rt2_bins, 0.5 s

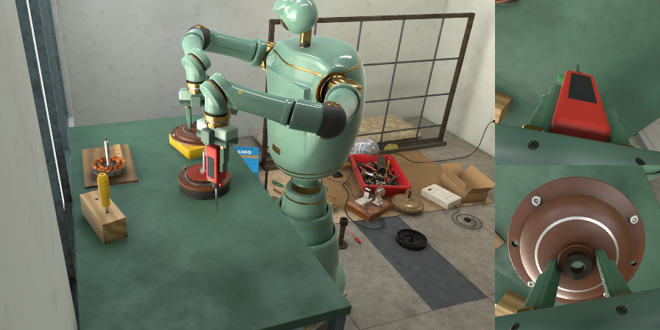R 465 16 229, -1 1 -100, -89 45 2, 45. L 519 321 244, 1 0 -100, -40 92 0, 42. Base. Camera 931 1362 842, -39 -79 -47, -91 42 4

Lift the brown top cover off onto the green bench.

0 160 68 114 128 128 113 174 128 128 128 128 128 128 182 128 128 128
